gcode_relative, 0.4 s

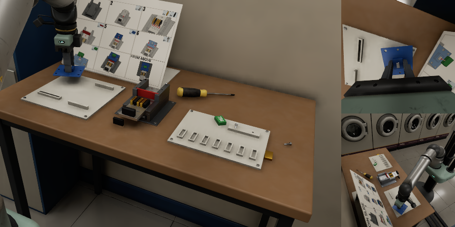R 666 266 57, 0 0 -100, 92 39 0, 27. Camera -150 -404 513, 80 29 -52, 38 -92 7

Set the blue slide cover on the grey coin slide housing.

G91 G1 X-0.2 Y-60.5 Z23.1 A-0.1 B0.0 C34.4 S0.4
